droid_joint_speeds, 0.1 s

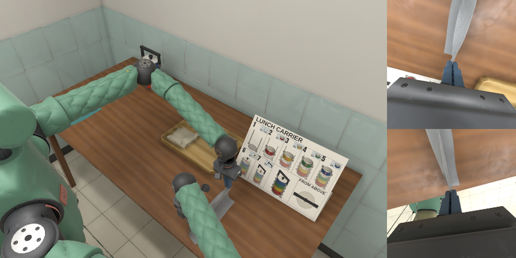R joints 90 51 -104 135 76 -88 63, 541 -186 879, 5 -13 -99, 37 -92 14, 2. L joints 93 20 -104 97 89 -69 -81, 759 -99 879, 5 -12 -99, -37 92 -13, 2. Torso joints 638. Base. Camera 275 -745 1931, 33 66 -68, 89 -45 -1

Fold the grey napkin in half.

[-0.06, -0.19, -0.05, 0.01, -0.13, -0.09, 0.22, 0.96, -0.06, 0.14, -0.01, 0.14, -0.13, 0.14, 0.03, 0.96, 0.000, 0.000, 0.000, 0.00]
